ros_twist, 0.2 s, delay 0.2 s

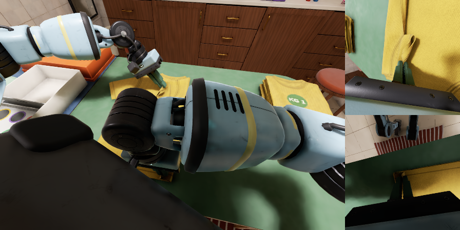R 286 121 29, 5 -14 -99, -34 93 -15, 5. L 550 304 37, 20 -53 -82, -29 77 -57, 3. Base. Head 32 52. Camera 203 40 401, 52 33 -79, 53 -85 0

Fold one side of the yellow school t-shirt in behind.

right_twist: {linear: {x: 0.002, y: -0.002, z: -0.002}, angular: {x: 0.00, y: 0.00, z: 0.00}}
right_gripper: {position: 0.007}
left_twist: {linear: {x: 0.000, y: 0.000, z: -0.005}, angular: {x: -0.02, y: -0.01, z: 0.04}}
left_gripper: {position: 0.001}
cmd_vel: {linear: {x: 0.000, y: 0.000}, angular: {z: 0.00}}
head: {pan: 0.00, tilt: 0.00}
